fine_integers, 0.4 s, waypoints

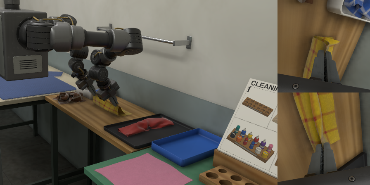R 523 -116 71, 55 5 -84, 84 0 55, 3. L 524 101 71, 55 -2 -83, 83 0 55, 2. Base. Camera -415 -1451 598, 61 74 -27, 78 -62 5
52293,-11647,7062,19004,19195,6159,271,52422,10059,7124,18921,18747,5482,244,0,0,0

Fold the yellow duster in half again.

48799,-11627,3678,18510,18761,6720,449,48875,10061,3768,18514,18294,6110,212,0,0,-2
